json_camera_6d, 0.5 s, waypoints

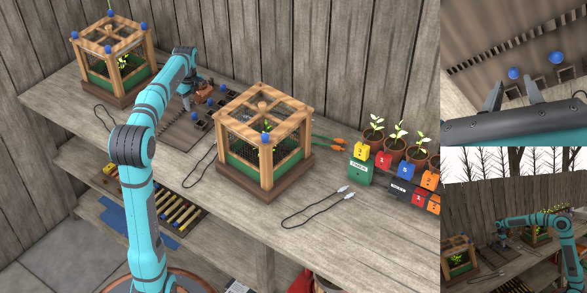R -110 -166 2180, 9 72 68, 71 -53 47, 40. Base. Camera 2298, -9 -72 -69
{"arm": {"position": [-0.110, -0.166, 2.180], "rotation": [-0.698, -0.447, 0.560, 0.711, -0.526, 0.466], "gripper": 0.040}, "base": [0.000, 0.000, 0.000]}

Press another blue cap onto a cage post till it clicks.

{"arm": {"position": [-0.104, -0.127, 2.217], "rotation": [-0.698, -0.448, 0.559, 0.711, -0.526, 0.467], "gripper": 0.040}, "base": [0.000, 0.000, 0.000]}
